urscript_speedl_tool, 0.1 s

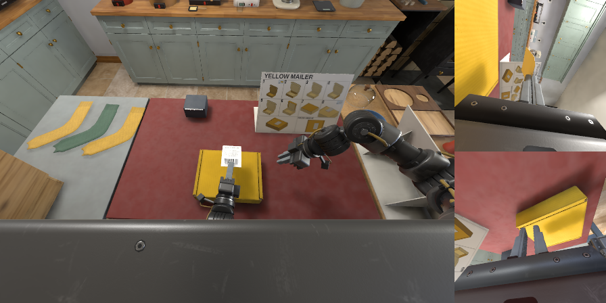R 217 604 312, -46 87 15, -32 -1 -95, 14. L 13 570 267, 16 6 98, 1 -100 6, 0. Base. Head 0 60. Camera 754, 0 87 50, 100 0 0

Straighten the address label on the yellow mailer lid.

speedl(in_tool([-0.042, 0.010, 0.035, -0.09, 0.19, -0.10]), a=5) # right
rq_move(222) # right
speedl(in_tool([-0.013, -0.042, -0.017, 0.14, 0.05, 0.07]), a=5) # left
rq_move(255) # left
set_base([0.000, 0.000, 0.00])
set_head([0.00, 0.00])
